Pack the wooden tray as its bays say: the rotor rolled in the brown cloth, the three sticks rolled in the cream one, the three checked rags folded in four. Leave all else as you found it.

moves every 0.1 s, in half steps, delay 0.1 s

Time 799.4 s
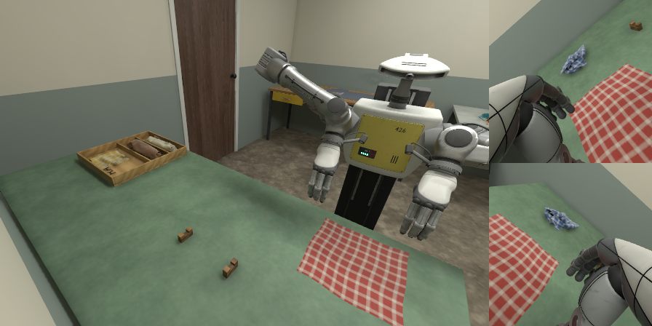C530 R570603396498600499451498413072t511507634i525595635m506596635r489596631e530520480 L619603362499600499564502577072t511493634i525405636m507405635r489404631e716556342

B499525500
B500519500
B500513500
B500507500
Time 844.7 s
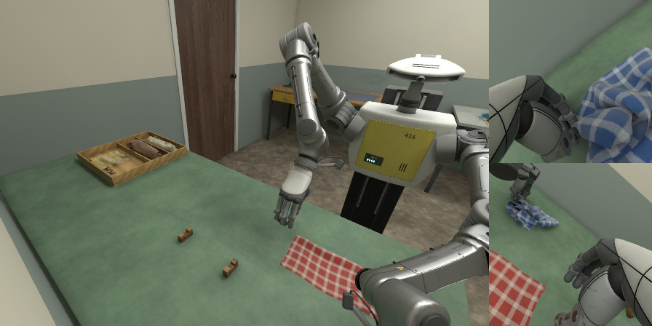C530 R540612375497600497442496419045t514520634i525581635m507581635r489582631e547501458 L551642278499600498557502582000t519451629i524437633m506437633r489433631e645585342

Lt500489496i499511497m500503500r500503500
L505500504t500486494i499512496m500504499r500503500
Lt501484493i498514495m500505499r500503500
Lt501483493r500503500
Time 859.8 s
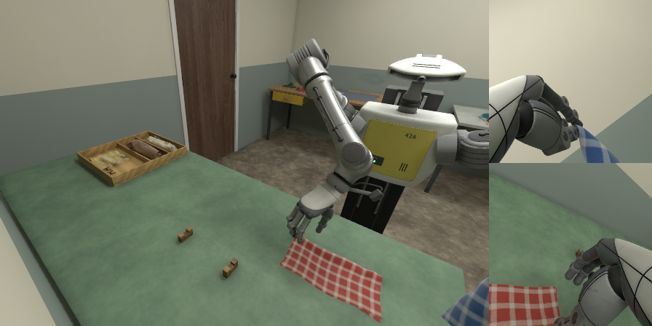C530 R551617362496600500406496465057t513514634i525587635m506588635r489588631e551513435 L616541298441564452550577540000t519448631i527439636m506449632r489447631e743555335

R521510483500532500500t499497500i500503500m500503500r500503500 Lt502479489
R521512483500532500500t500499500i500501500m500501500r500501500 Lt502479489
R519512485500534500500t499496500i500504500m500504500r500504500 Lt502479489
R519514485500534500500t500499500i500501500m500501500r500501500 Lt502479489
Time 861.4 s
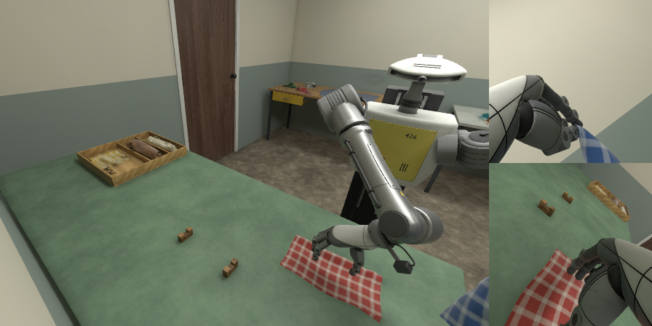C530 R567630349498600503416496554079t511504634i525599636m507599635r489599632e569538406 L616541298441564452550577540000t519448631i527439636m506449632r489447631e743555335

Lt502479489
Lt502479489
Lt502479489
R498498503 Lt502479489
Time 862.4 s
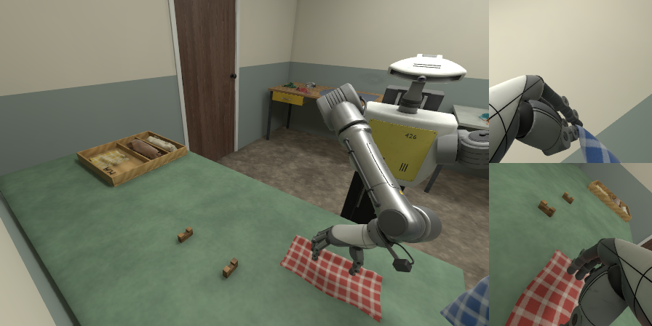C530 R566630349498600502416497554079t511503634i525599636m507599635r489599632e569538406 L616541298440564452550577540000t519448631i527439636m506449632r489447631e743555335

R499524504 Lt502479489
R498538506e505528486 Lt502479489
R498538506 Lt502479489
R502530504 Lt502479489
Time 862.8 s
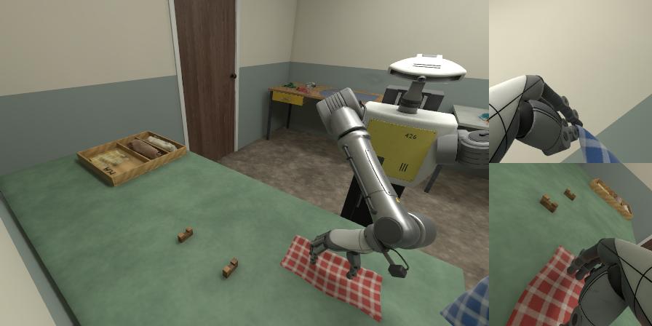C530 R566636350498600503416497554079t511503634i525599636m507599635r489599632e569540405 L616541298441564452550577540000t519448631i527439636m506449632r489447631e743555335

R502520504 Lt502479489
R499514504 Lt502479489
R498512503 Lt502479489
R499510502 Lt502479489
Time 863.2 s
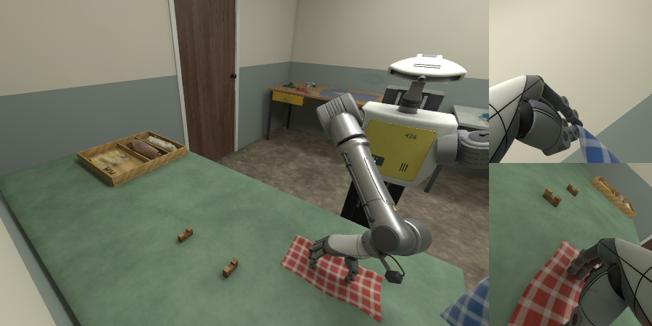C530 R566640350498600503416497554079t511503634i525599636m507599635r489599632e569543404 L616541298440564452550577540000t519448631i527439636m506449632r489447631e743555335

R500508503 Lt502479489
R500506503 Lt502479489
R500506503t500499499 Lt502479489
Lt502479489
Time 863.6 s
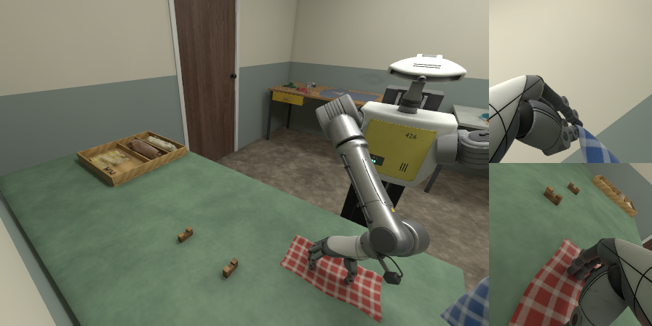C530 R566641350498600502416497554079t511503634i525599636m507599635r489599632e569544404 L616541299440564452550577540000t519448631i527439636m506449632r489447631e743555335

R500506503 Lt502479489
Lt502479489
Lt502479489
Lt502479489
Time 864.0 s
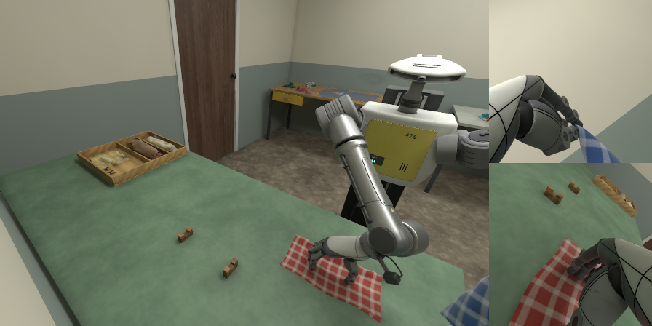C530 R566641350498600502416498554080t511503633i525599636m506599635r489599632e569545404 L616541298440564452550577540000t519448631i527439636m506449632r489447631e743556335

Lt502479489
Rt500499501 Lt502479489
Lt502479489
Rt500502501m500499500r500499500 Lt502479489
Rt500499500m500500499r500497500 Lt502479489
Rt500509500i500496500m500497500r500495500 Lt502479489
Rt501521499i499489500m500494500 Lt502479489
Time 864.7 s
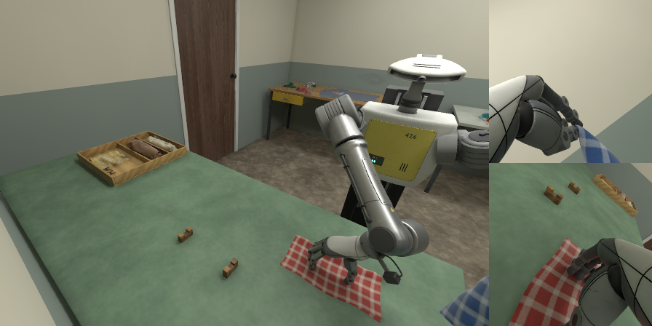C530 R566641350499600502416498554079t511504634i525599636m506599635r489598631e569544404 L616541298440564452550577540000t519448631i527439636m506449632r489447631e743556335

Rt502533497i499482500m500490500r500497500 Lt502479489
Rt502533495i499483499m500489499r500495500 Lt502479489
Rt501522496i500486498m500488499r500493500 Lt502479489
Rt499505499m500489499r500491500 Lt502479489
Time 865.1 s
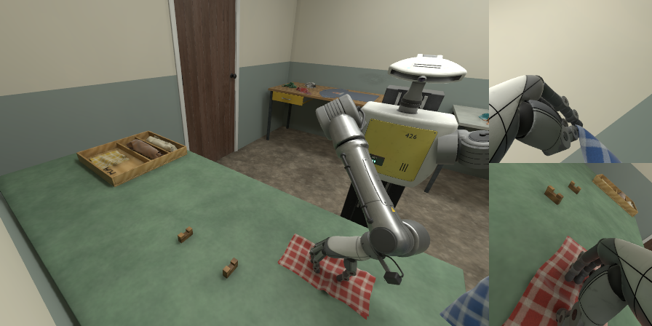C530 R566641350498600502416498554038t516531632i524583635m506588635r489593631e569545404 L616541298440564452550577540000t519448631i527439636m506449632r489447631e743556335

Rt498496502i500495500m500492500r500490500 Lt502479489
Rt498493502r500489500 Lt502479489
Rt498493502m500497501r500489500 Lt502479489
Rt498494502i501500501 Lt502479489
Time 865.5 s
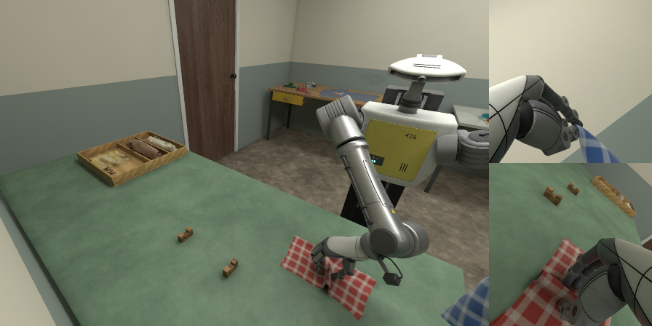C530 R566642350497600502416496554024t516536632i524575635m506578634r489580632e569545404 L616541298440564452550577540000t519448631i527439636m506449632r489447631e743556335

Rt498490502i501504501m500503501r500501500 Lt502479489
Rt497484502i501509501m500508501r500510500 Lt502479489
Rt497482501i500511500m500509500r500511500 Lt502479489
Rt497483501i500510500m500507500r500509500 Lt502479489
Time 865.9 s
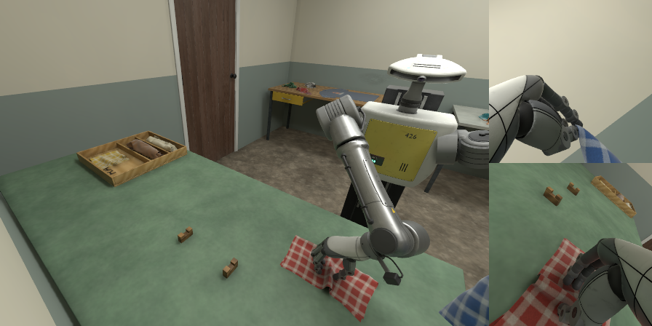C530 R566641350497600502416497554033t515530633i525578636m507580635r489578632e569545404 L616541298440564452550577540000t519448631i527439636m506449632r489447631e743556335

Rt497485501i500505500m500504500 Lt502479489
Rt498487501i500501500m500501500 Lt502479489
Rt498488501 Lt502479489
Rt500499501i500497500m500497500r500497500 Lt502479489
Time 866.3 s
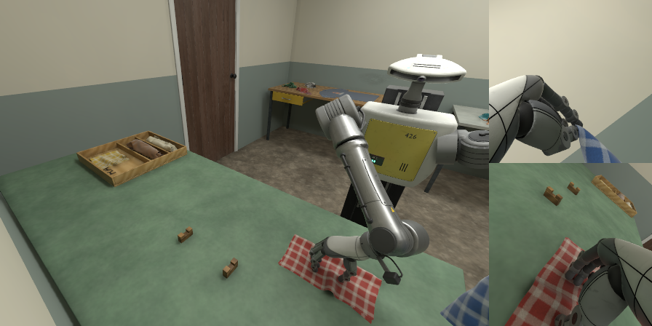C530 R566641350498600502416497554054t513517633i525587636m507587635r489587632e569544404 L616541298440564452550577540000t519448631i527439636m506449632r489447631e743556335

Rt500504500i500498500m500499500r500495500 Lt502479489
Rt501515498i500493499m500497499 Lt502479489
Rt502526495i499488498m500494498r500497500 Lt502479489
Rt503532492i499484497m500491498r500497500 Lt502479489
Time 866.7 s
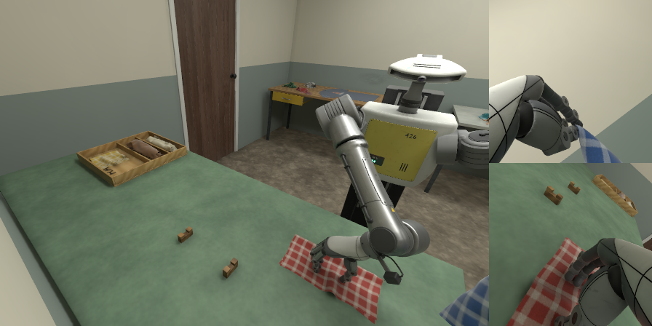C530 R566641349499600502416498554050t513518634i525583635m506585635r489583632e569544404 L616541298440564452550577540000t519448631i527439636m506449632r489447631e743556335

Rt502523494i499487498m500491499r500495500 Lt502479489
Rt499508499m500493500r500493500 Lt502479489
Rt497496503i500499501m500496501r500492500 Lt502479489
Rt497493504m500498501r500493500 Lt502479489
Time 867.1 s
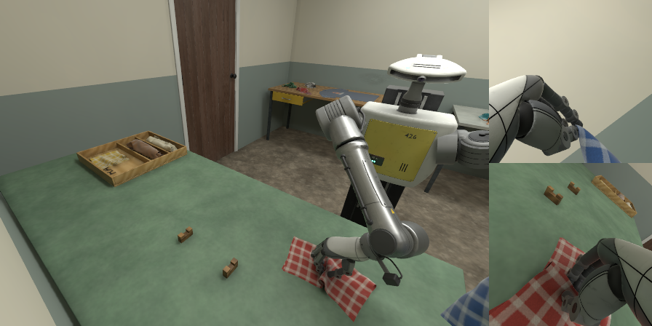C530 R566642350498600502416497554006t519548628i524567633m506574633r489577632e569545404 L616541298441564452550577540000t519448631i527439636m506449632r489447631e743556335

Rt497492503i501503501m500500501r500497500 Lt502479489
Rt497488503i501506502m500502501r500502500 Lt502479489
Rt497484503i501508502m500504501r500506500 Lt502479489
Rt497485503i501508502 Lt502479489
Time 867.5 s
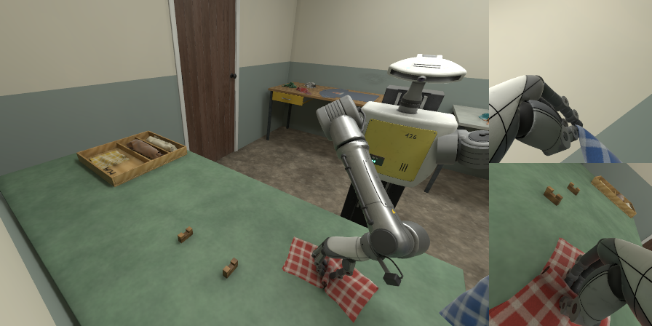C530 R566642350497600502416496554015t517540631i524569634m506573634r489572632e569545404 L616541298440564452550577540000t519448631i527439636m506449632r489447631e743556335

Rt497486502i501507501 Lt502479489
Rt498487502 Lt502479489
Rt498487502i500503500 Lt502479489
Rt499493502i500499500r500498500 Lt502479489
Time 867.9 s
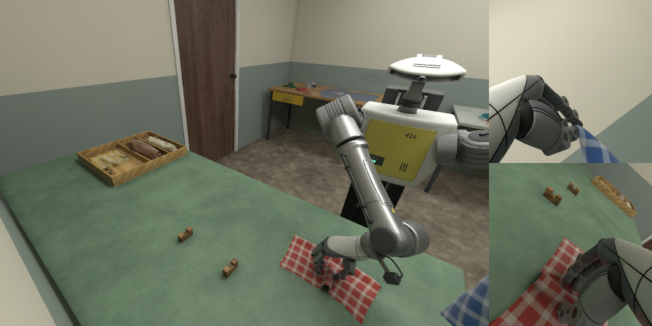C530 R566641350498600502416497554031t515529633i525577636m506576635r489577632e569545404 L616541298440564452550577540000t519448631i527439636m506449632r489447631e743556335

Rt499496501r500497500 Lt502479489
Rt500507499i499494499m500498500r500495500 Lt502479489
Rt500499501i500499500m500500501r500499500 Lt502479489
Rt500499501i500498500m500497501 Lt502479489
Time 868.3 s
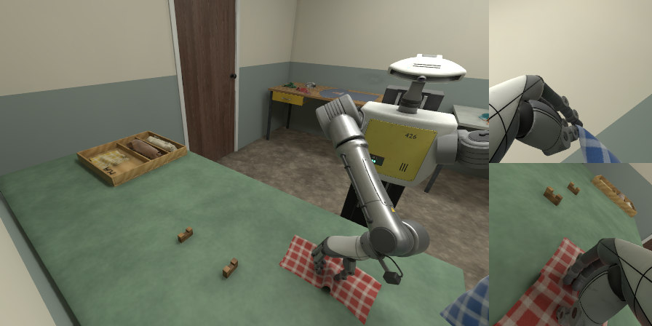C530 R566641350498600502416497554031t515529634i525576635m506576635r489574632e569544404 L616541298440564452550577540000t519448631i527439636m506449632r489447631e743556335

Rt500507498i500495499m500498499r500498500 Lt502479489
Rt501517495i499488497m500494498r500496500 Lt502479489
Rt503527490i498484495m500492497r500496500 Lt502479489
Rt502522492i499487496m500493498r500497500 Lt502479489
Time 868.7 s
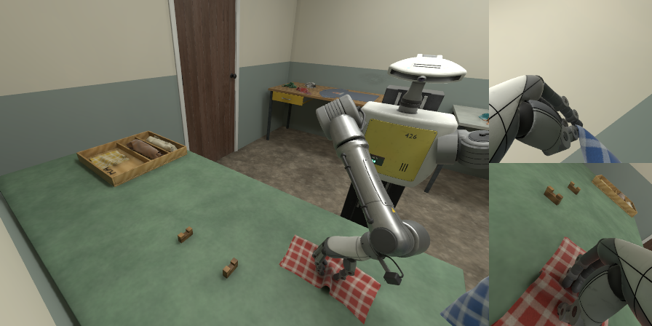C530 R566641350498600502416497554018t516537632i525569634m506572634r489571632e569545404 L616541298440564452550577540000t519448631i527439636m506449632r489447631e743556335

Rt500511496i499493498m500495499r500497500 Lt502479489
Rt499509497r500497500 Lt502479489
Rt500512496i499491498m500496500r500497500 Lt502479489
Rt500513495i499489497m500496499r500497500 Lt502479489
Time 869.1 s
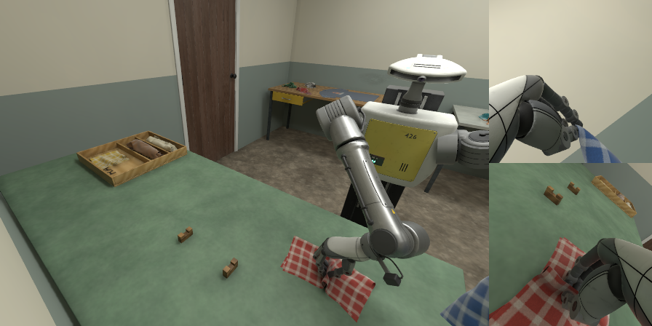C530 R566642350498600502416497554000t519548629i524563633m506566633r489567632e569545404 L616541298440564452550577540000t519448631i527439636m506449632r489447631e743555335

Rt500514494i499488496m500495499r500497500 Lt502479489
Rt501516493i499487495m500494498r500497500 Lt502479489
Rt501516493 Lt502479489
Rt501516493i498486496r500498499 Lt502479489
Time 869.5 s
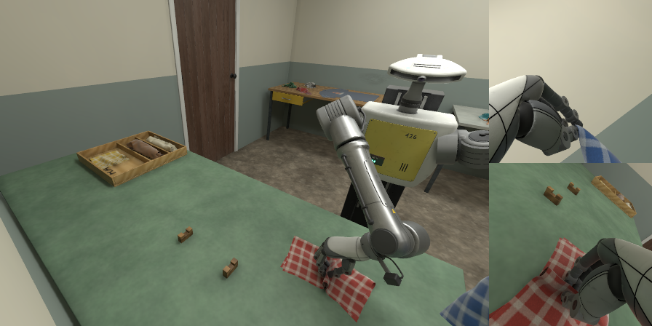C530 R566642350497600502416497554000t519549630i525563634m507563633r489563632e569545404 L616541298440564452550577540000t519448631i527439636m506449632r489447631e743556335

R500500503t501516492i498486495 Lt502479489
Rt501517492i498485495m499494498r500498500 Lt502479489
R500500503t501518492 Lt502479489
R500498503t501518492 Lt502479489
Rt501519491i498484494m500494498r500498500 Lt502479489
R500498503t501519491 Lt502479489
Rt501519491 Lt502479489
R500498503t501519491 Lt502479489
Rt501519491m500494498r500499500 Lt502479489
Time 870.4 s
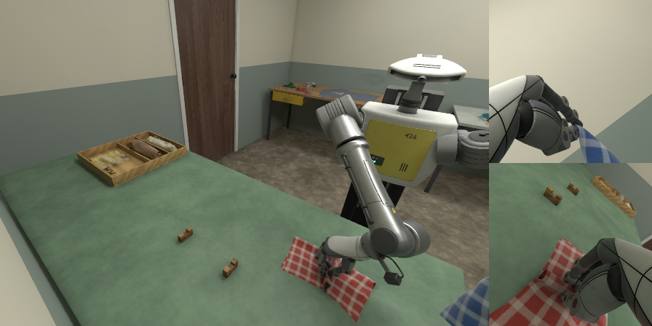C530 R566641350498600502416497554000t519549631i525563635m506561634r489559632e569544404 L616541298440564452550577540000t519448631i527439636m506449632r489447631e743556335

Rt501519491i497483493 Lt502479489
Rt501519491 Lt502479489
Rt501520491 Lt502479489
Rt501520490 Lt502479489
R498496503t502520490i497482493m499494497r500499500 Lt502479489
R498492503t502520490m499493497 Lt502479489
R500490503t502520490 Lt502479489
R500488503t502520491 Lt502479489
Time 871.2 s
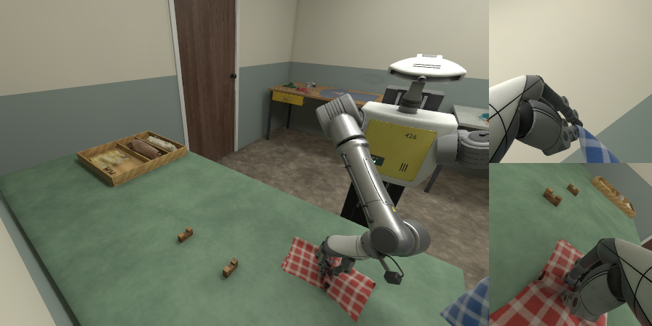C530 R566640350498600502416497554000t519549631i525563635m506560634r489557632e569544404 L616541298440564452550577540000t519448631i527439636m506449632r489447631e743555335

R500486503t502520490 Lt502479489
R500484503t502520490 Lt502479489
R499482504t502520490i497481493r500499500 Lt502479489
R499478504t502520490 Lt502479489
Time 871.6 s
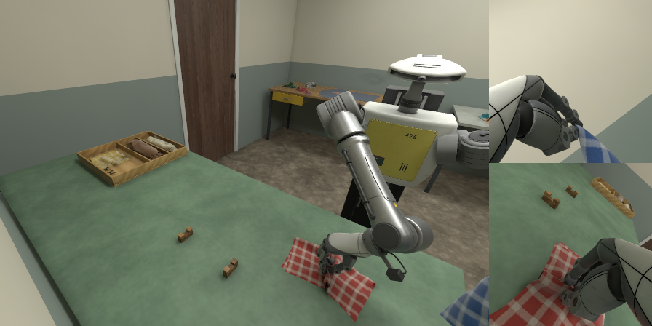C530 R566637350498600502416497554000t519550631i524563635m506559633r489557632e569542405 L616541298440564452550577540000t519448631i527439636m506449632r489447631e743555335

R500476503t502521490 Lt502479489
R500472503t502521490i498481492m500494498 Lt502479489
R500470503t502521490 Lt502479489
R500468503t502522490i498480492r500499500 Lt502479489
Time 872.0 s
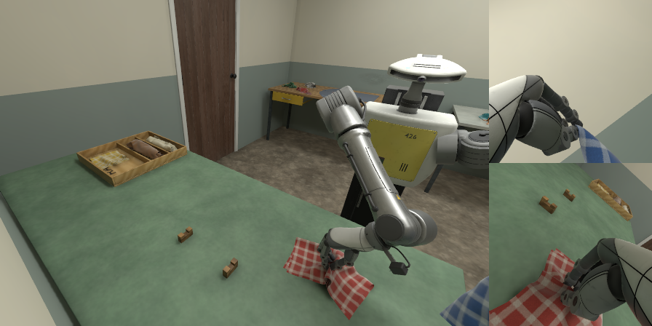C530 R566632350498600502416497554000t519549631i524563636m506559634r489556632e569539406 L616541298440564452550577540000t519448631i527439636m506449632r489447631e743555335

R499464502t502522489 Lt502479489
R499462502t502522489m500493497 Lt502479489
R500474503t502522489r500499500 Lt502479489
Rt502522489 Lt502479489
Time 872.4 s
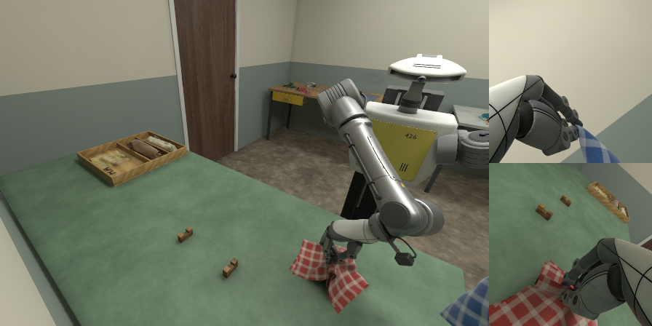C530 R566625350498600502416497554000t519550632i527562636m506559634r489555632e569535407 L616541298440564452550577540000t519448631i527439636m506449632r489447631e743555335

Rt502522489i495481492 Lt502479489
Rt502522489 Lt502479489
R499498504t502522489 Lt502479489
Rt502522489 Lt502479489
Rt502522489 Lt502479489
Rt502522489 Lt502479489
Rt502522489 Lt502479489
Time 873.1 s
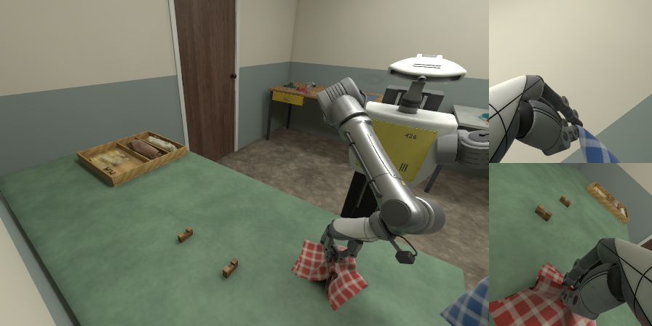C530 R566625350498600502416497554000t519550632i525562636m506559634r489555632e569534408 L616541298440564452550577540000t519448631i527439636m506449632r489447631e743555335

R499490502t502522489 Lt502479489
R500480503t502522489 Lt502479489
R500474503t502522489 Lt502479489
R500474503t502522489 Lt502479489
R498476503t502522489 Lt502479489
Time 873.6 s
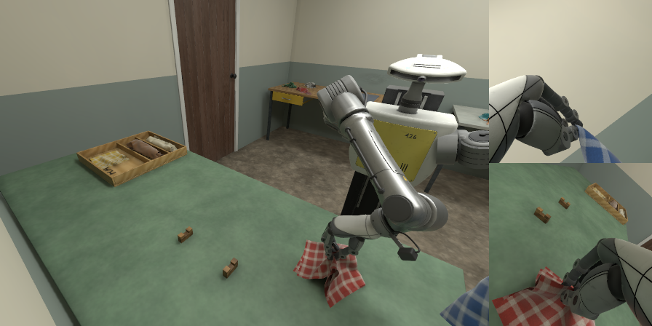C530 R566622350498600502416497554000t519550632i525562636m506559634r489555632e569532409 L616541298440564452550577540000t519448631i527439636m506449632r489447631e743555335

R498476503t502522489 Lt502479489
R500476503t502522489 Lt502479489
R500476503t502522489e510490500 Lt502479489
R500482503t502522489 Lt502479489
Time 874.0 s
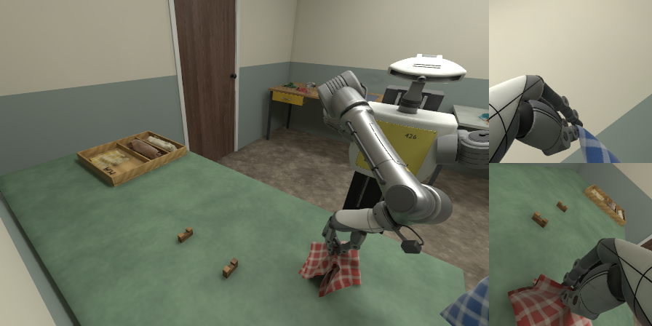C530 R566617350498600502416497554000t519550632i525562636m506559634r489555632e569530410 L616541298440564452550577540000t519448631i527439636m506449632r489447631e743556335

Rt502522489 Lt502479489
Rt502522489 Lt502479489
Rt502522489 Lt502479489
Rt502522489 Lt502479489
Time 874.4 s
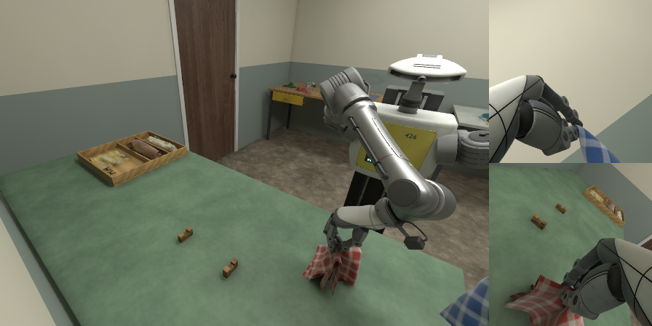C530 R566615350498600502416497554000t519550632i525562636m506559634r489555632e570528410 L616541298440564452550577540000t519448631i527439636m506449632r489447631e743556335

Rt502522489 Lt502479489
Rt502522489 Lt502479489
Rt502522489 Lt502479489
Rt502522489 Lt502479489
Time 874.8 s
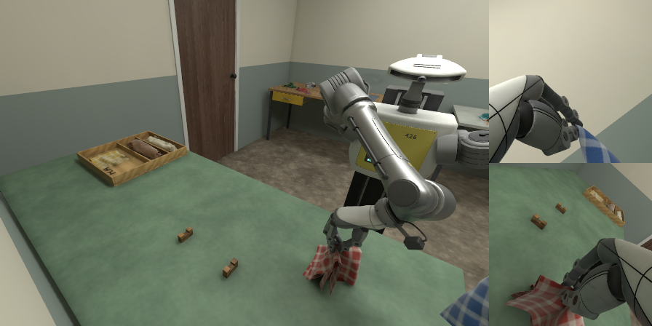C530 R566615350498600502416497554000t519550632i525562636m506559634r489555632e570528410 L616541298440564452550577540000t519448631i527439636m506449632r489447631e743556335

Rt502522489 Lt502479489
Rt502522489 Lt502479489
Rt502522489 Lt502479489
Rt502522489 Lt502479489
Rt502522489 Lt502479489
R499488504t502522489 Lt502479489
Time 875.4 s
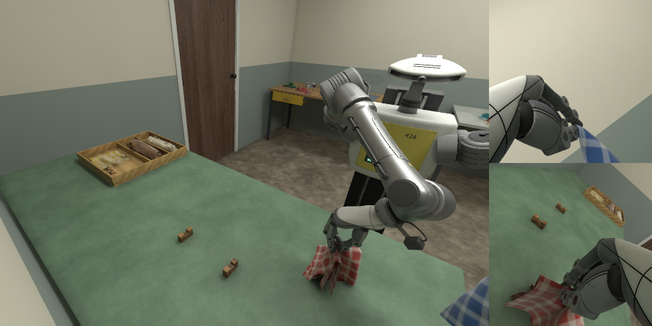C530 R566615350498600502416497554000t519550632i525562636m506559634r489555632e570528410 L616541298440564452550577540000t519448631i527439636m506449632r489447631e743556335

R499476504t502522489 Lt502479489
R499468504t502522489 Lt502479489
R499468504t502522489 Lt502479489
R496470505t502522489 Lt502479489
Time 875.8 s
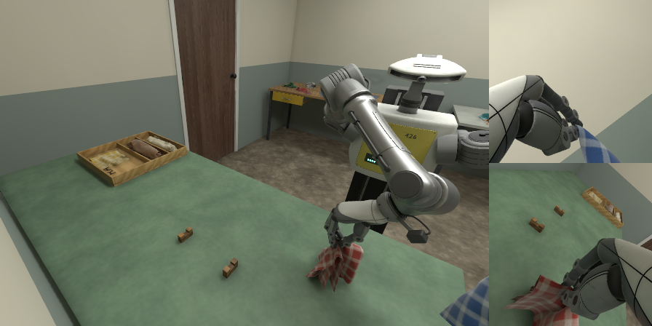C530 R566610350498600502416497554000t519550632i525562636m506559634r489555632e570526411 L616541298440564452550577540000t519448631i527439636m506449632r489447631e743556335

R496472505t502522489 Lt502479489
R496472505t502522489 Lt502479489
R495472506t502522489 Lt502479489
R490474507500502500500t502522489 Lt502479489
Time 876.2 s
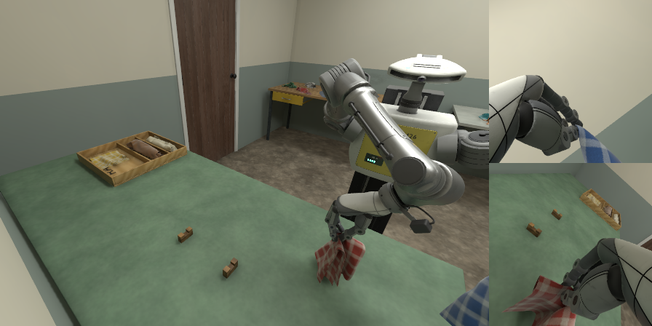C530 R565604350498600502416497554000t519550632i525562636m506559634r489555632e570523413 L616541298440564452550577540000t519448631i527439636m506449632r489447631e743556335

R484474508t502522489 Lt502479489
R477472507t502522489 Lt502479489
R472472506500502500500t502522489 Lt502479489
R467474507t502522489 Lt502479489
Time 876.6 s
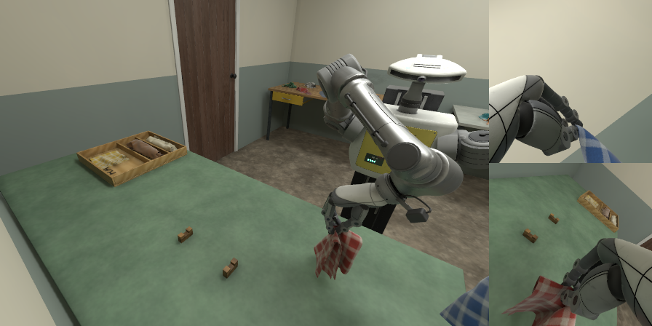C530 R561599351498600502416497555000t519550632i525562636m506559634r489555632e568521416 L616541298440564452550577540000t519448631i527439636m506449632r489447631e743556335

R464476508t502522489 Lt502479489
R461478508500502500500t502522489 Lt502479489
R463484509t502522489 Lt502479489
R463490509t502522489 Lt502479489
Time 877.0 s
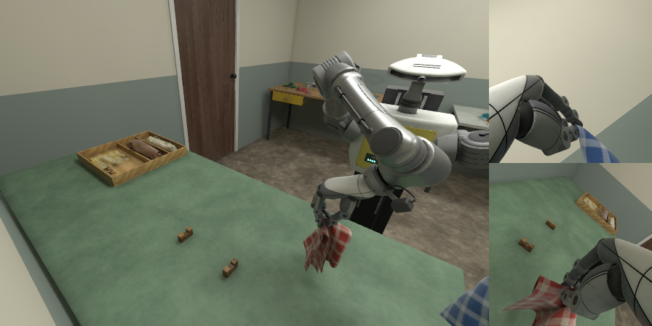C530 R554594352498600503417497556000t519550632i525562636m506559634r489555632e566519418 L616541298440564452550577540000t519448631i527439636m506449632r489447631e743556335

R463492509499502502500t502522489 Lt502479489
R461494511t502522489 Lt502479489
R463494512500502500500t502522489 Lt502479489
R460496512t502522489 Lt502479489
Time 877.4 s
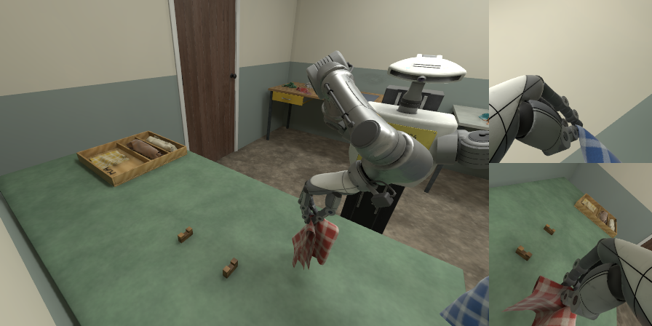C530 R546593353498600503418497557000t519550632i525562636m506559634r489555632e562519420 L616541298440564452550577540000t519448631i527439636m506449632r489447631e743556335

R460496512500502500500t502522489 Lt502479489
R459496514t502522489 Lt502479489
R456496514500502500500t502522489e489504504 Lt502479489
R456498514500502500500t502522489 Lt502479489
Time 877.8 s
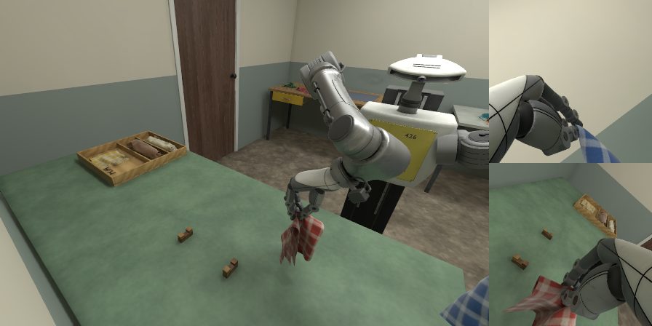C530 R537592355498600503418497558000t519550632i525562636m506559634r489555632e558520423 L616541298440564452550577540000t519448631i527439636m506449632r489447631e743556335

R456496514499502502500t502522489 Lt502479489
R470498512t502522489 Lt502479489
R488498506t502522489 Lt502479489
Rt502522489 Lt502479489
